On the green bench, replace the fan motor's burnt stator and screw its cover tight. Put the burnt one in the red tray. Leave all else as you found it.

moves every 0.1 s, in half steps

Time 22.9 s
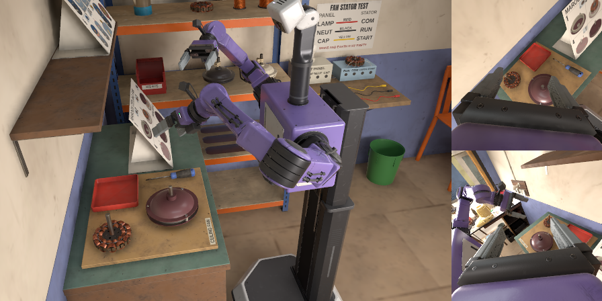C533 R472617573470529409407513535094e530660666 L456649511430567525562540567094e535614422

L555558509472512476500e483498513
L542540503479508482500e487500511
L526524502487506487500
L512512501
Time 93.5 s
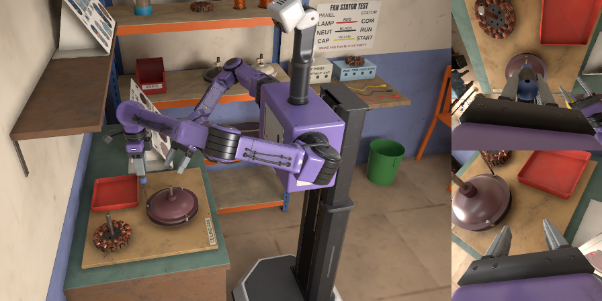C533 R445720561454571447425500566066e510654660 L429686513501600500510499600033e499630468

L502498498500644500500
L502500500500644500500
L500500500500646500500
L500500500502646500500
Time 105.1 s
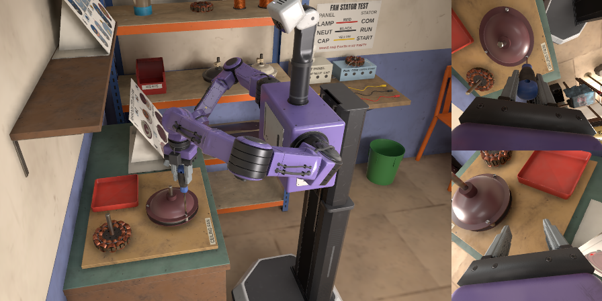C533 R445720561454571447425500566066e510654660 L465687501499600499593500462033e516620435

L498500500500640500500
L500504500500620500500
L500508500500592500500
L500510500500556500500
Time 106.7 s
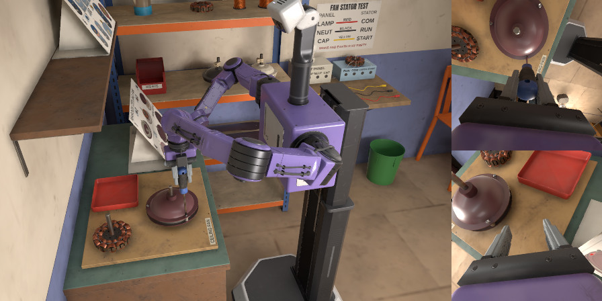C533 R446720561454571447425500566066e510654660 L465688501500600499594500535033e515621436

L502504500500360500500
L500504500500358498500
L500504502500358498500
L500504502500358500500
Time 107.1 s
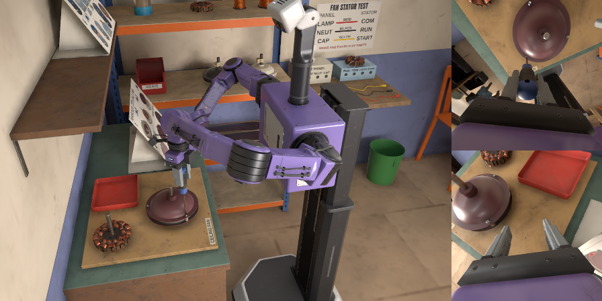C533 R446720561454571447425500566066e510654660 L465688501501600500534500594033e515622435

L502504502500360500500
L502504500500360500500
L500504500502360500500
L500504500502358498500
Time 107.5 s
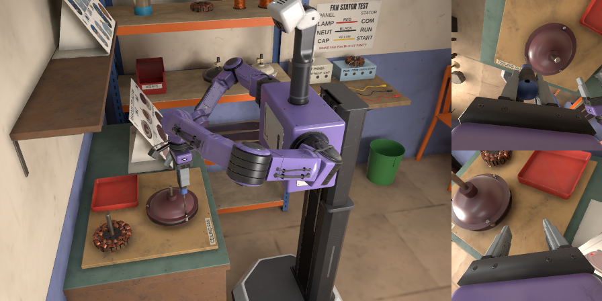C533 R446720561454571447425500566066e510654660 L465688501500600501452499588033e515623434

L498504502500358498500e497518492
L498504502500358498500
L498504502500358498500
L500504500502358500500
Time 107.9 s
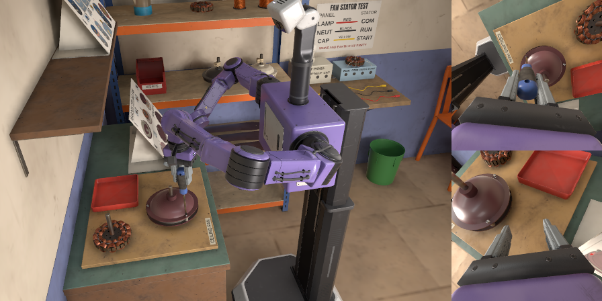C533 R446720561454571447425500566066e510654660 L465688501500600501402500521033e515625433

L500502500502366500500
L500496500502408500500
L498490500500460500500
L500488500500536500500
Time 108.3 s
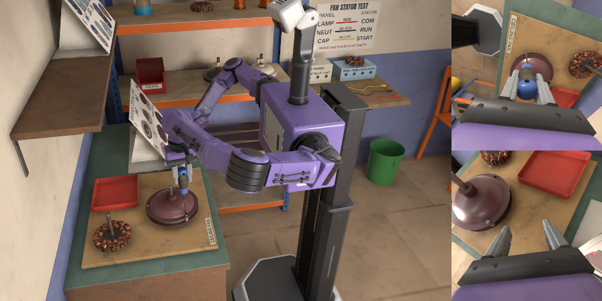C533 R445720561454571447425500566066e510654660 L465687501499600501404500473033e515626433

L502492500500594500500
L502496500500632500500
L500498500500644500500
L500498500502646502500
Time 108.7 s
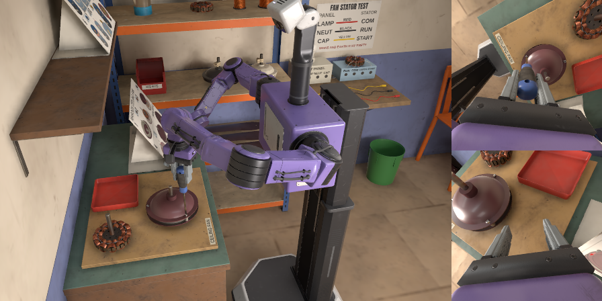C533 R446720561454571447425500566066e510654660 L465686501501600501412500548033e515625433

L502500500502646500500
L502500500500644502500
L502500500500644502500
L500500500500644502500
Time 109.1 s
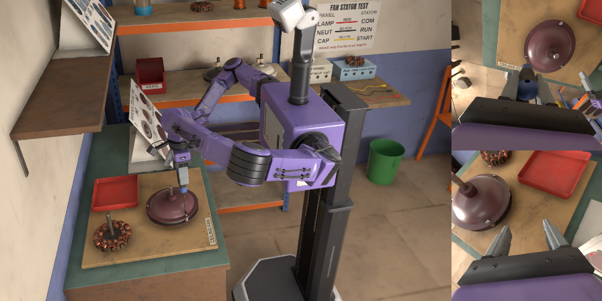C533 R446720561454571447425500566066e510654660 L465686501501600501482499598033e515623434

L500500498500646500500
L500498498500646500500
L500498498500646500500
L500498500502644500500
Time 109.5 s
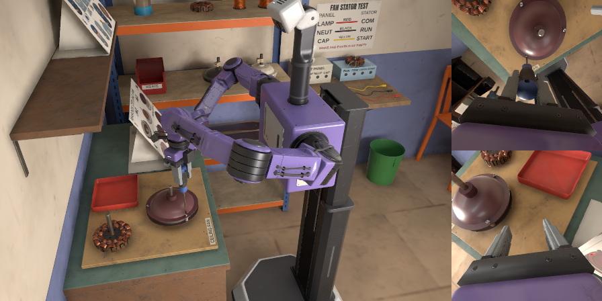C533 R446720561454571447425500566066e510654660 L465686501501600499566500575033e516621435

L500500500502644500500
L500500500502646500500
L500500498500646502500
L500500498500646502500
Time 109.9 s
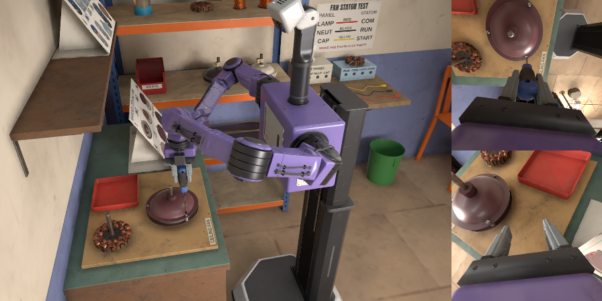C533 R445720561454571447425500566066e510654660 L465686501500600499600500506033e516620435

L498498500500644502500
L498498500500646500500
L498500500500642500500
L500504500500620500500
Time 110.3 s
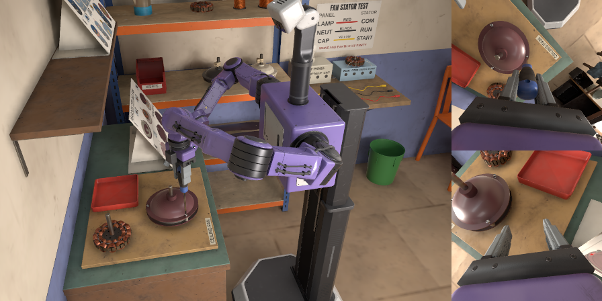C533 R446720561454571447425500566066e510654660 L465686501499600499568500426033e516620435

L500508500500592500500
L502510500500554500500
L500510500500526500500
hold
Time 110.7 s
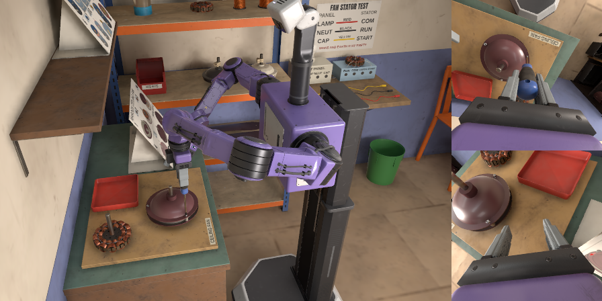C533 R446720561454571447425500566066e510654660 L465688501499600500531500405033e516620435

hold
L500504500
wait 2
L500504500500452500500
L500504500500404500500
